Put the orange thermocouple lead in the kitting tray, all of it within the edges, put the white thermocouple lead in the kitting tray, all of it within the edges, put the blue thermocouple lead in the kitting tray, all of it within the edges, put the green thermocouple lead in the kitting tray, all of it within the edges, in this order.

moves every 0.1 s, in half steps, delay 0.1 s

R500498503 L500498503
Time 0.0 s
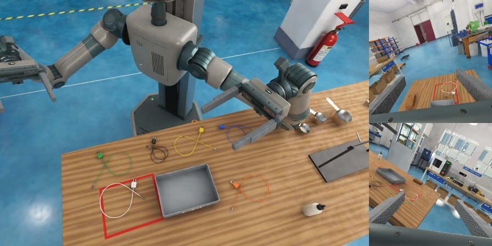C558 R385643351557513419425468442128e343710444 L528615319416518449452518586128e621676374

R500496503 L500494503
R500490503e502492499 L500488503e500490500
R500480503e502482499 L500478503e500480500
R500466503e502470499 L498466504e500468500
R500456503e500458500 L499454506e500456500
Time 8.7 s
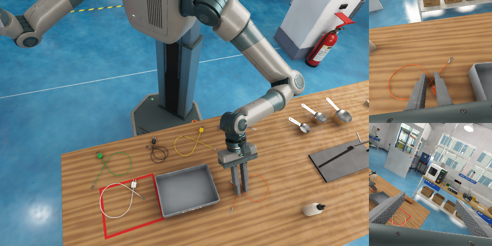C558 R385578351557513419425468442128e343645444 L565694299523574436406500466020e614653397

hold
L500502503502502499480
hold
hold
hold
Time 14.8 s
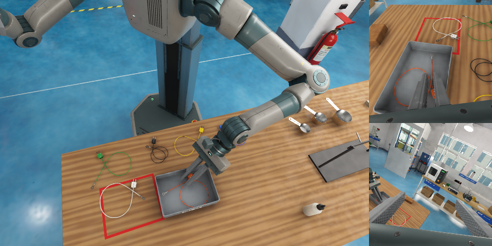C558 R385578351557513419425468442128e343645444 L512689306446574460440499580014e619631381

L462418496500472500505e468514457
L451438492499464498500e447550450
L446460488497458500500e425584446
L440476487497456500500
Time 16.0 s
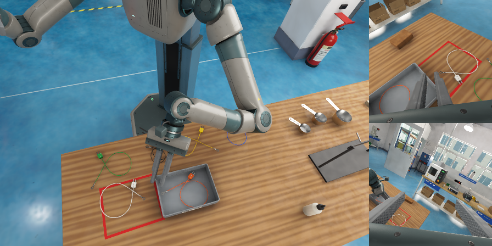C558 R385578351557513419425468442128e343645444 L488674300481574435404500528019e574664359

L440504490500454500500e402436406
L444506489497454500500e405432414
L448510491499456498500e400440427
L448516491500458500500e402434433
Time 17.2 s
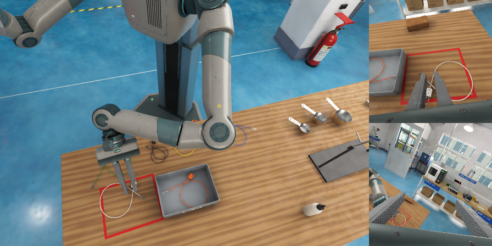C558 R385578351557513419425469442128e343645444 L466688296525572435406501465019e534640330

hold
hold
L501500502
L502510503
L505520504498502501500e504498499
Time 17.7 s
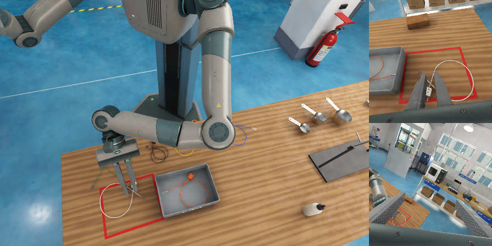C558 R385578351557513419425469442128e343645444 L466689296525573436407501464019e534640330

L505528504e505494496
L505528504e504490495
L502522503e501488494
L501514502501500502500e496488495
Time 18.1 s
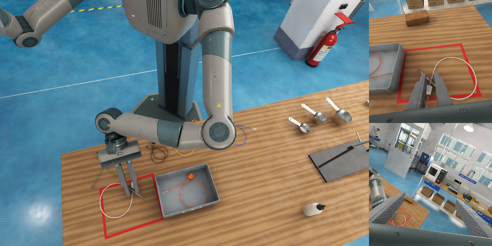C558 R385578351557513419425468442128e343645444 L467693296524572435406500465019e535639330

L501508502e496490495
hold
hold
hold
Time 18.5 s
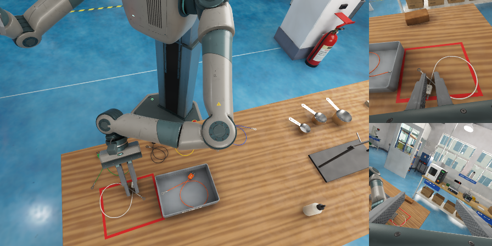C558 R385578351557513419425468442128e343645444 L467694296524572435406500465019e535637329

L501506502500500500481
hold
hold
hold
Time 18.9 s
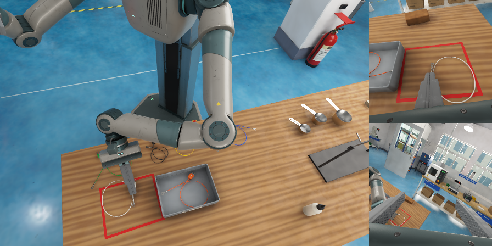C558 R385578351558513419425468442128e343645444 L467694296524572435406500465000e535637329

hold
hold
hold
hold
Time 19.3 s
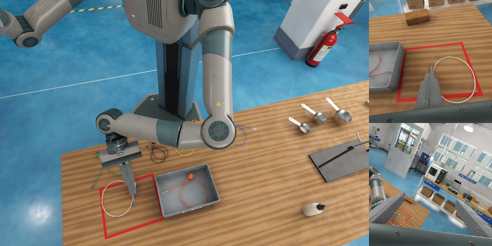C558 R385578351558513419425468442128e343645444 L467694296525572435407500464000e535637329

hold
hold
hold
hold
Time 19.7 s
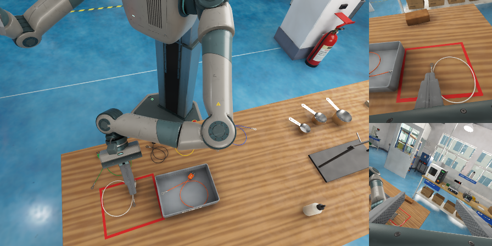C558 R385578351557513419425468442128e343645444 L467694296525572435407500464000e535637329

hold
hold
hold
hold
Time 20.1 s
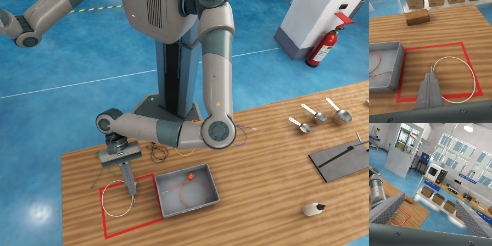C558 R385578351557513419425468442128e343645444 L467694296525572435407500464000e535637329

hold
hold
hold
hold
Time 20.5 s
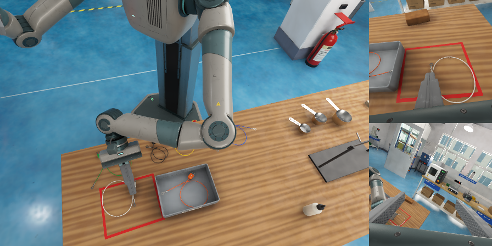C558 R385578351557513419425468442128e343645444 L467694296525572435407500464000e534637329

hold
hold
L501476502501504502500e503468488
L504446502501508502500e511430474
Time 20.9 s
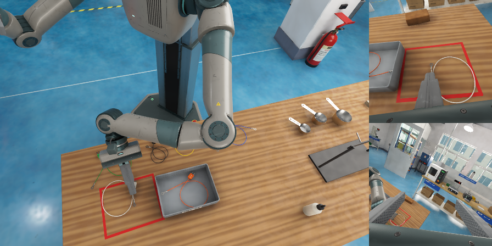C558 R385578351557513419425468442128e343645444 L467694296525572435407500464000e534637329

L510404500501516502500e524382462
L517380502501524502500e535358464
L522366503503528500500e554360472
L525366504503532500500
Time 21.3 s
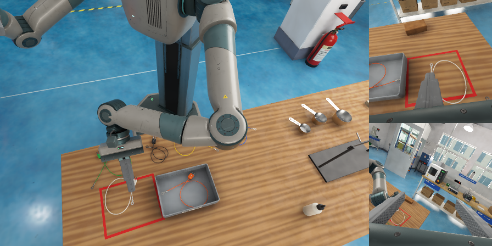C558 R385578351558513419425469442128e343645444 L468680296518572433404499474000e538623324

L528378501503536500500
L534394502502540499500
L541420502500544500500
L548440501500546500500
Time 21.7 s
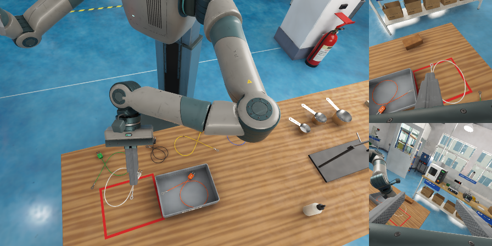C558 R385578351558513419425469442128e343645444 L473661296504573432400499494000e551606323

L552462503500548500500
L554472502500550500500
L555484504500550500500
L555488504501552502500
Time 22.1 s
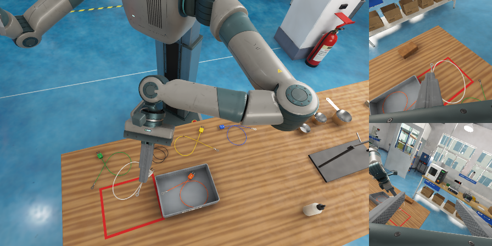C558 R385578351558513419425468442128e343645444 L480655296488573433401500517000e572601330

L556492505501552502500
L556494505501552502500
L559496506500550500500
L559498506500550500500
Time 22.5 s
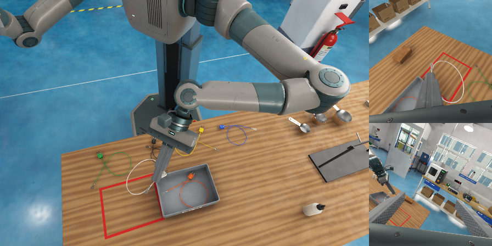C558 R385578351558513419425468442128e343645444 L490654296467574441412499547000e594599343

L558498507500552500500
L556498505500552500500
L558498504500552500500
L558498504500550500500
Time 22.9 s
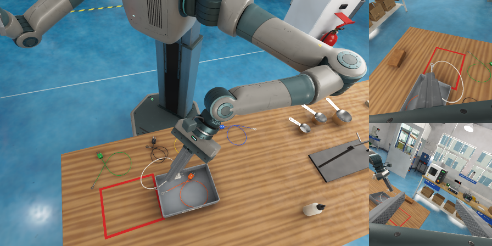C558 R385578351558513419425468442128e343645444 L500654297452574452429499570000e610597357

L558496504500550500500
L555496506500548500500
L546496505500542500500
L535496506500534500500
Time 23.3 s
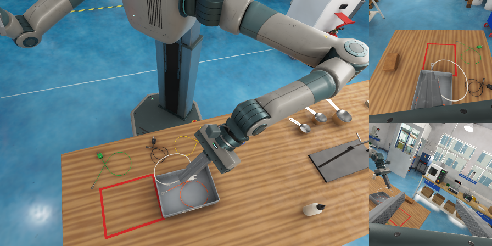C558 R385578351558513419425468442128e343645444 L509654297442574467450499587000e618596367

L521496504500522500500
hold
hold
hold
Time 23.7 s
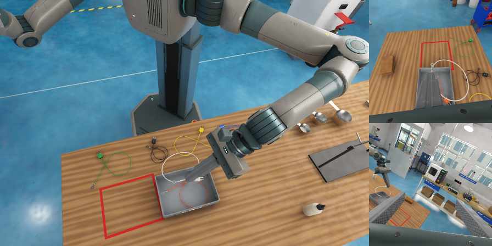C558 R385578351557513419425468442128e343645444 L513654298438574475461499592000e620595370

hold
hold
hold
hold
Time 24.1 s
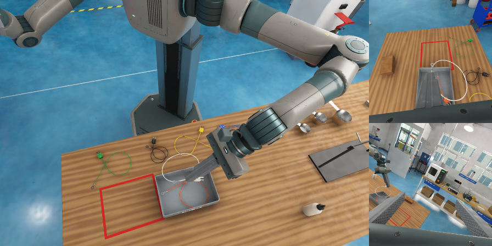C558 R385578351557513419425468442128e343645444 L513654298438574475461499592000e620595370

hold
hold
hold
L504516489
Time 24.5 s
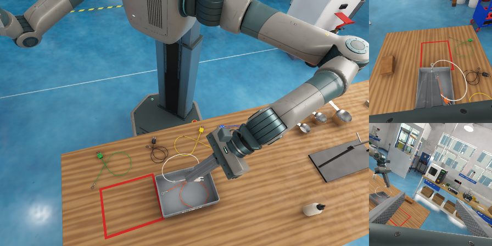C558 R385578351557513419425468442128e343645444 L513654298438574475461499592000e620595370

L510536473
L516560455498502501500
L518572447497502500500
L517580450
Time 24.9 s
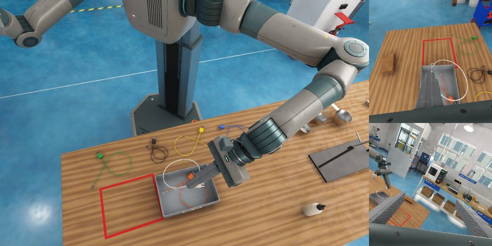C558 R385578351557513419425468442128e343645444 L514660293437574475462499592000e618596368

L514584462
L507586480
L503588498
L499584508
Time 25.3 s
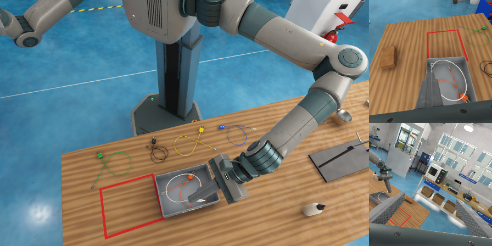C558 R385578351557513419425468442128e343645444 L516674287438574475462500593000e615598363

L498576511
L498566511
L497554510e486510481
L499536506e488502484
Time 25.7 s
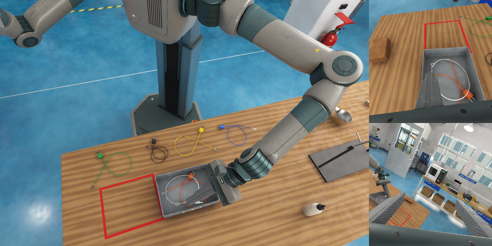C558 R385578351557513419425468442128e343645444 L516687288438574475462500593000e613601361

hold
hold
hold
hold
